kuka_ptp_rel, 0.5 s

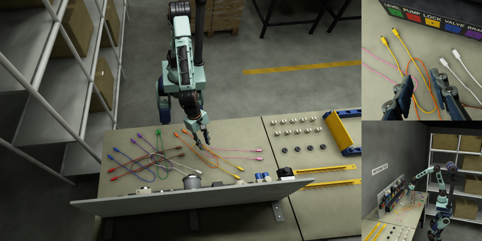R joints -6 14 -5 114 25 35 -51, 542 83 203, 34 24 -91, 57 -82 0, 34. Torso joints 376. Base. Camera 993 -42 1164, -53 2 -85, 9 100 -3

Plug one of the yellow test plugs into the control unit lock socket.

PTP_REL {A1 6.36, A2 15.16, A3 14.72, A4 -9.74, A5 15.41, A6 -7.56, A7 -22.78}
